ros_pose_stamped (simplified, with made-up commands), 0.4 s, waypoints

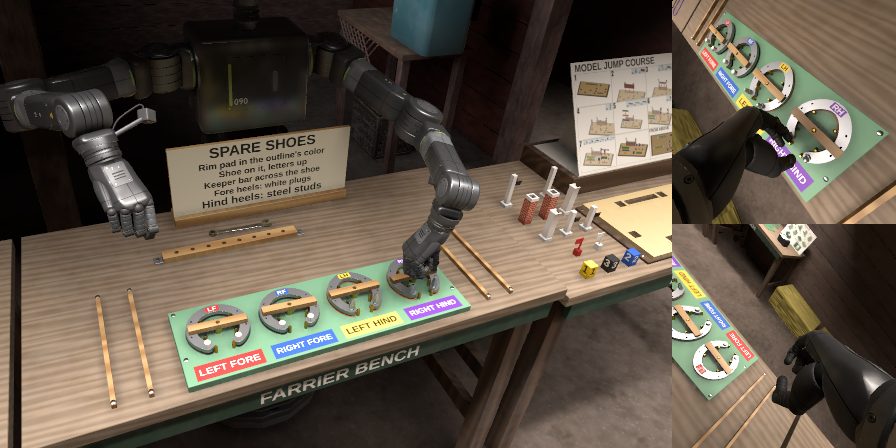R 524 -357 301, 0 1 -100, 94 35 0, 10, tips 17 29 106, 17 65 108, 7 43 74, -10 40 66, -22 39 59. L 582 241 97, 7 37 -93, 19 91 38, 18, tips 15 -30 125, 24 -63 126, 6 -63 125, -10 -41 66, -22 -39 59. Base. Camera 1368 -402 920, -72 37 -59, 40 91 7
right_pose: {position: {x: 0.5243, y: -0.3566, z: 0.3009}, orientation: {x: -0.572, y: -0.820, z: -0.002, w: 0.003}}
right_gripper: {position: 0.0097}
right_thumb: {thumb_x: 0.0173, thumb_y: 0.0294, thumb_z: 0.1059}
right_index: {index_x: 0.0174, index_y: 0.0650, index_z: 0.1079}
right_middle: {middle_x: 0.0065, middle_y: 0.0432, middle_z: 0.0741}
right_ring: {ring_x: -0.0098, ring_y: 0.0405, ring_z: 0.0659}
right_little: {little_x: -0.0216, little_y: 0.0395, little_z: 0.0594}
left_pose: {position: {x: 0.5818, y: 0.2412, z: 0.0966}, orientation: {x: 0.102, y: 0.976, z: 0.191, w: 0.018}}
left_gripper: {position: 0.0180}
left_thumb: {thumb_x: 0.0152, thumb_y: -0.0304, thumb_z: 0.1249}
left_index: {index_x: 0.0236, index_y: -0.0635, index_z: 0.1257}
left_middle: {middle_x: 0.0063, middle_y: -0.0633, middle_z: 0.1253}
left_ring: {ring_x: -0.0098, ring_y: -0.0406, ring_z: 0.0656}
left_little: {little_x: -0.0216, little_y: -0.0388, little_z: 0.0594}
base: {forward: 0.0000, left: 0.0000, turn_left: 0.000}

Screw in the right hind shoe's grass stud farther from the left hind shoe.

right_pose: {position: {x: 0.5242, y: -0.3570, z: 0.3009}, orientation: {x: -0.572, y: -0.820, z: -0.002, w: 0.003}}
right_thumb: {thumb_x: 0.0173, thumb_y: 0.0295, thumb_z: 0.1061}
right_index: {index_x: 0.0173, index_y: 0.0648, index_z: 0.1080}
right_middle: {middle_x: 0.0065, middle_y: 0.0433, middle_z: 0.0743}
right_ring: {ring_x: -0.0098, ring_y: 0.0405, ring_z: 0.0657}
right_little: {little_x: -0.0215, little_y: 0.0395, little_z: 0.0595}
left_pose: {position: {x: 0.5831, y: 0.2601, z: 0.0948}, orientation: {x: -0.220, y: 0.957, z: 0.187, w: -0.043}}
left_gripper: {position: 0.0182}
left_thumb: {thumb_x: 0.0153, thumb_y: -0.0301, thumb_z: 0.1249}
left_index: {index_x: 0.0240, index_y: -0.0640, index_z: 0.1258}
left_middle: {middle_x: 0.0063, middle_y: -0.0632, middle_z: 0.1253}
left_ring: {ring_x: -0.0098, ring_y: -0.0404, ring_z: 0.0650}
left_little: {little_x: -0.0210, little_y: -0.0389, little_z: 0.0592}
base: {forward: -0.0001, left: 0.0000, turn_left: 0.000}
